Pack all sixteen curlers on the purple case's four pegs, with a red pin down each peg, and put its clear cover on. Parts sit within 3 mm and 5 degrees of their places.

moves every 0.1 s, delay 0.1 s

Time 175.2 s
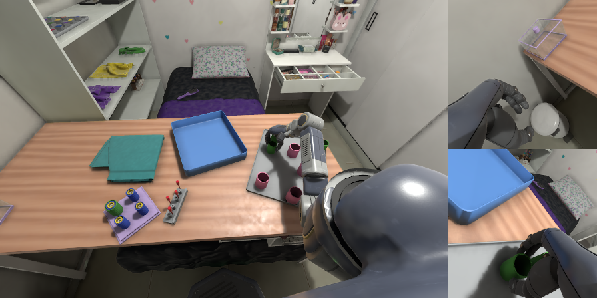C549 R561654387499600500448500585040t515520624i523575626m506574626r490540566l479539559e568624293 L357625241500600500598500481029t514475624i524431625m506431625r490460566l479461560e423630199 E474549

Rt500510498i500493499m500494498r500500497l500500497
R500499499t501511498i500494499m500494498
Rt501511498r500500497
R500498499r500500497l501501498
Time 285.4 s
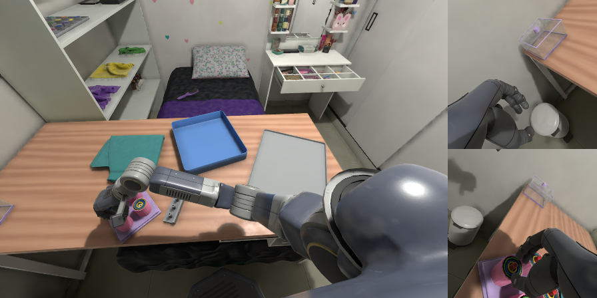C549 R417642300491599496400491497023t515528624i523566625m507566625r490541564l478540559e520620299 L358626241500600500598500481029t514475624i524431625m506431625r490460566l479461560e424630199 E474549

R532490526500501498500r500500502
R539496532501503497500r500499501
R542499534501503497500
R542500535501503497500
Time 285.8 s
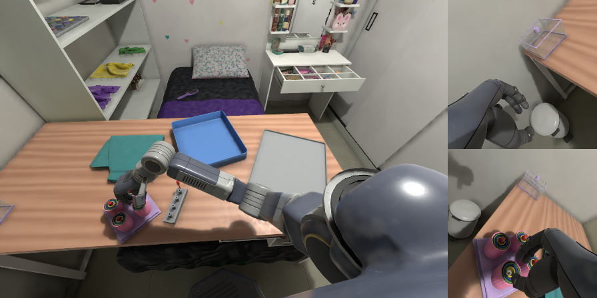C549 R431638312493600497400493500023t515528624i523566625m507566625r490540566l479539559e528622301 L358626241500600500598500481029t514475624i524431625m506431625r490460566l479461560e424630199 E474549

R542500535501503496500
R541500535502503496500
R538502532502502497500
R534506528501502497500
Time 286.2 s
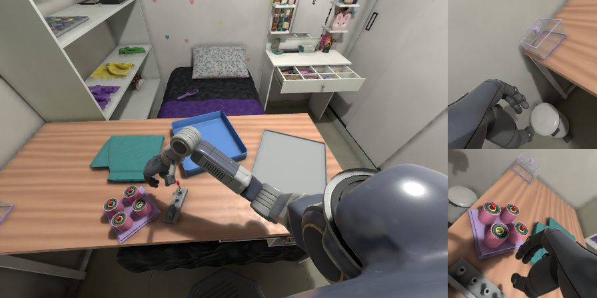C549 R449638328498600499400498505023t515528624i523566625m507566625r490540566l479539559e537624301 L357626241500600500598500481029t514475624i524431625m506431625r490460566l479461560e424630199 E474549

R523509518e512501501
R511510509
R504507503
hold
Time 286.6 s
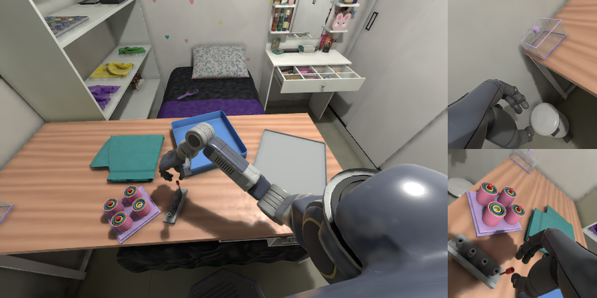C549 R457642335500600500400500506023t515528624i523566625m507566625r490540566l479539559e542624300 L357626241500600500598500481029t514475624i524431625m506431625r490460566l479461560e424630199 E474549

hold
hold
hold
R501505499
R501511498
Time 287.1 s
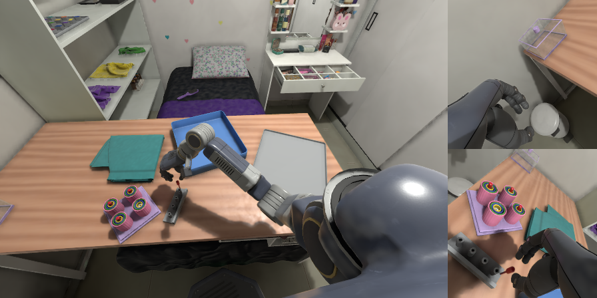C549 R457643335500600500400500506023t515528624i523566625m507566625r490540566l479539559e542625300 L357626241500600500598500481029t514475624i524431625m506431625r490460566l479461560e424630199 E474549

R502514498
R502513499t500503500i500497500m500497500
R501509500m500496500
R501504500t500503500i500496500
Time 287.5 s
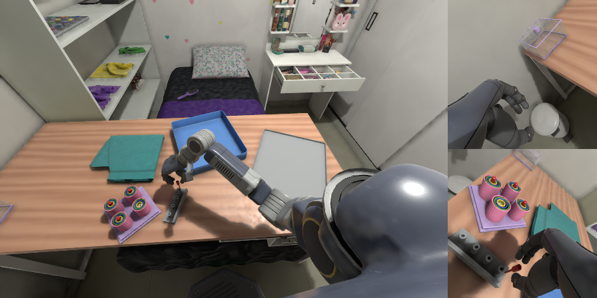C549 R457649334500600500400500506020t515529624i523564625m507565625r490540566l479539559e543626297 L357626241500600500598500481029t514475624i524431625m506431625r490460566l479461560e424630199 E474549

Rt500503500i500496500m500496500
Ri500496500m500496500
Rt500503500i500496500m500496500
Rt500503500i500496500m500496500
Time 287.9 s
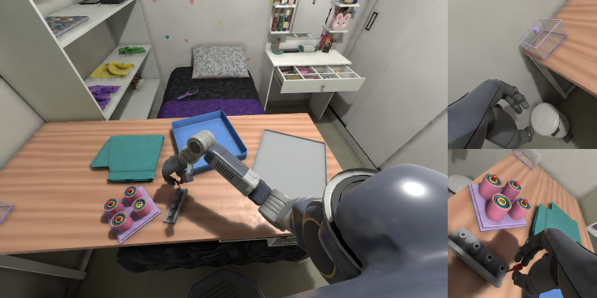C549 R457649334500600500400500506012t515533624i523560625m507560625r490540566l479539559e543626297 L357626241500600500598500481029t514475624i524431625m506431625r490460566l479461560e424630199 E474549

Ri500496500m500496500
Rt500503500i500496500m500496500
Rt500503500i500495500m500496500
Rt500499500i500501500m500496500
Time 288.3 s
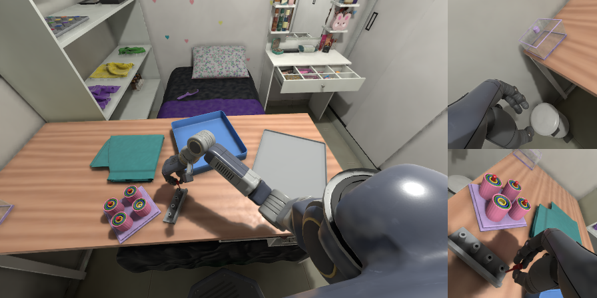C549 R457649334500600500400500506006t515535624i524556626m507555625r490540566l479539559e543626297 L357626241500600500598500481029t514475624i524431625m506431625r490460566l479461560e424630199 E474549

Ri500501500m500495500
Rt500505499i499497499m499499500
Rt501511497i499494498m499499498r500500497l500500498
Rt500508498i500496499m500501499
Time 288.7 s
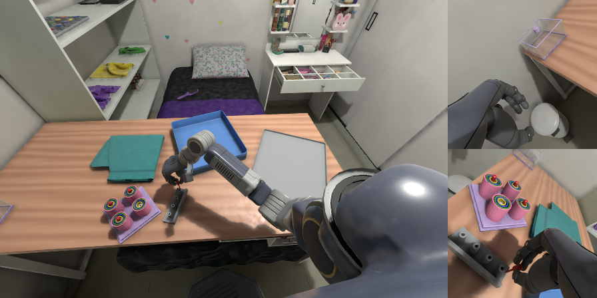C549 R457649334500600500400500506004t515534624i523555626m506553625r490540566l479539559e543626297 L357626241500600500598500481029t514475624i524431625m506431625r490460566l479461560e424630199 E474549

Rm500499499r500500497l500500497
Rt501506498i499495498r500500497
Rm500497499r500500497l501501498
R501499499t502506498i498494498r500500497l501501498
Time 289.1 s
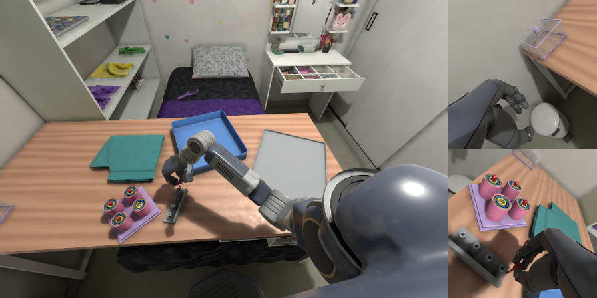C549 R457649334500600500400500506003t514537624i524555625m506554625r490540562l479540556e543626297 L357626241500600500598500481029t514475624i524431625m506431625r490460566l479461560e424630199 E474549

R501494499r500500497l500501498
R501485500
R501472500t502507498r500501498l500500498
R500462498
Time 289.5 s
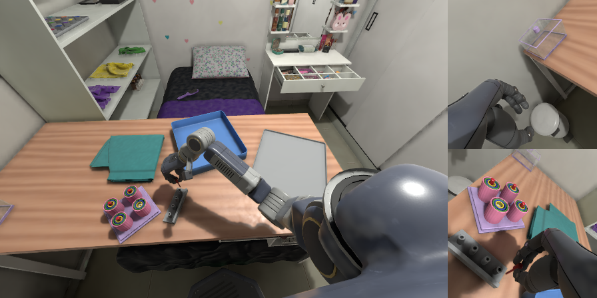C549 R457645334500600500400500506003t515536624i524555626m506553625r490540559l479541554e543626298 L357626241500600500598500481029t514475624i524431625m506431625r490460566l479461560e424630199 E474549

R494459494
R487462488m500499499r499501499l500501499
R476474479
R467486472499500501500
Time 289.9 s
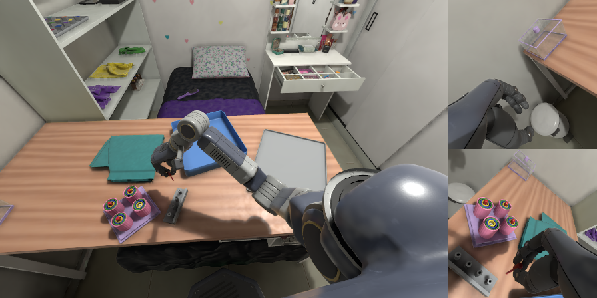C549 R453628331500600500400500506003t515536624i524555626m507553624r490541558l478541552e538620305 L357626241500600500598500481029t514475624i524431625m506431625r490460566l479461560e424630199 E474549

R462495468498500503500r500501499l500500499
R462499467498501505500
R466505469498501506500r500501499
R471509474498500505500t502509498i499493498m499498499r500501499
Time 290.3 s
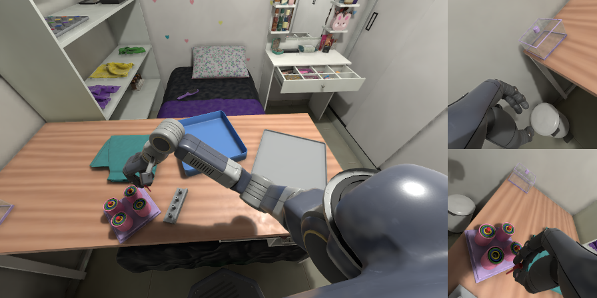C549 R436627317495600497400495506003t515536624i524555626m507553624r490542557l478541551e529618306 L358626241500600500598500481029t514475624i524431625m506431625r490460566l479461560e424630199 E474549

R482512484e496502495
R493512493499500502500
R500508498t502509497i498492497m500497499
Rt502510497i497491496
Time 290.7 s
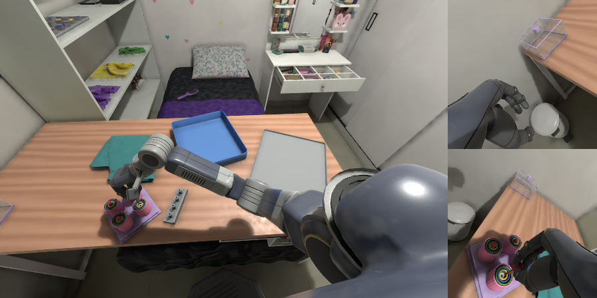C549 R429632311492600495401492507001t515537624i525555626m506552624r490543556l478541551e526620303 L358626241500600500598500481029t514475624i524431625m506431625r490460566l479461560e424630199 E474549

hold
hold
R501501500
R501503500
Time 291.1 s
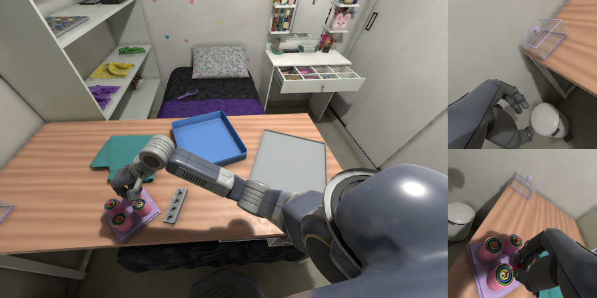C549 R429632311491599495401491507001t515537624i524555626m506551624r490543556l478541551e526620303 L357626241500600500598500481029t514475624i524431625m506431625r490460566l479461560e424630199 E474549

R501506499
R501507499t502509497i498491497m500500501
R501509499t502507498i499492497m500501501
R501511499
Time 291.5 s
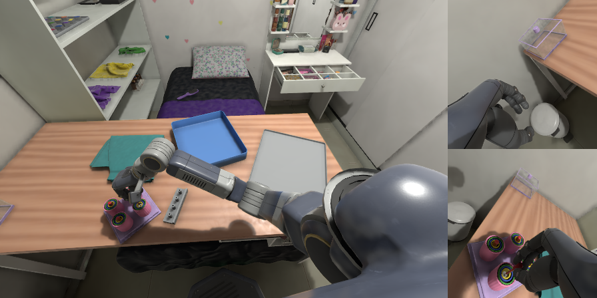C549 R428635311491599495401492507001t515537624i524555626m506552624r490543556l478541551e527621302 L357626241500600500598500481029t514475624i524431625m506431625r490460566l479461560e424630199 E474549

R501515500
R501517501m500499500
R502516500499500500500
R502512500t502505499i498494498
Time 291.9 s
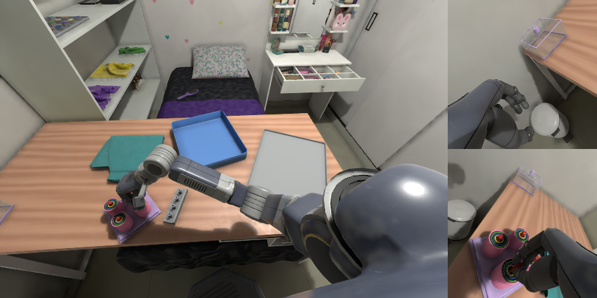C549 R428642311491599495401492507001t514537624i525555625m506552625r490543556l478541551e528623299 L357626241500600500598500481029t514475624i524431625m506431625r490460566l479461560e424630199 E474549

R501508500t501502500i499498500m500500499
R501504499t500499500i500501500m500501500
R501500499500500500500t500498500i500502500m500503500
Rt500497499i500504499m500504500
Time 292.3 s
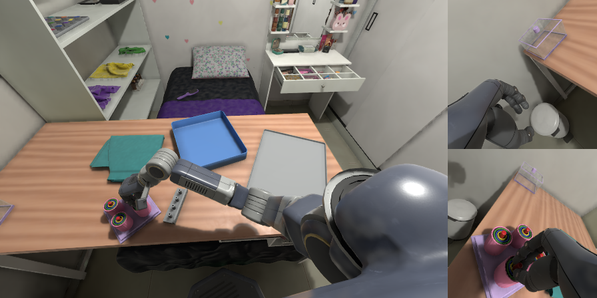C549 R428645311491599494401492507003t514536624i525556626m506552624r490543556l478541551e529624298 L357626241500600500598500481029t514475624i524431625m506431625r490460566l479461560e424630199 E474549

Rt500496499i500504499m500506500
Rt500492500i500511500m500514501r500500503l500500503
Rt500494501i499508500m500511501r500499504l500499503
Rt501496501i499505500m500507501r500498507l501498506
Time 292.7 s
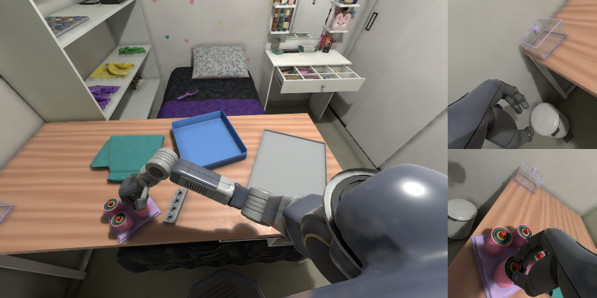C549 R428645311492599494401492507018t514530624i525564625m506562625r490543557l478541552e529624298 L357626241500600500598500481029t514475624i524431625m506431625r490460566l479461560e424630199 E474549

Rr500499504
Rr500501503l500500503
Rr500500502l500500502
R501494500r500500502
